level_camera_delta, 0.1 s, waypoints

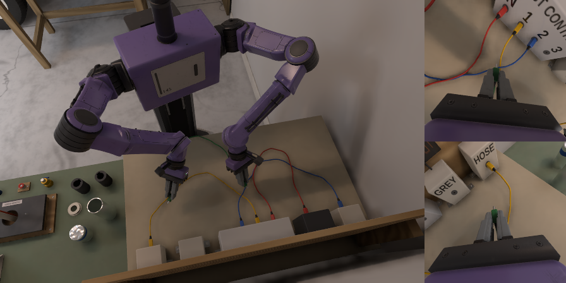R -160 960 262, -18 73 -66, -93 8 35, 13. L 116 961 316, 19 85 -49, -76 -18 -62, 13. Base. Camera 1043, 0 89 45, 100 0 0

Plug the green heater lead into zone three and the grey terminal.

R536497461499470497487 L450496442495527504487 B500500500
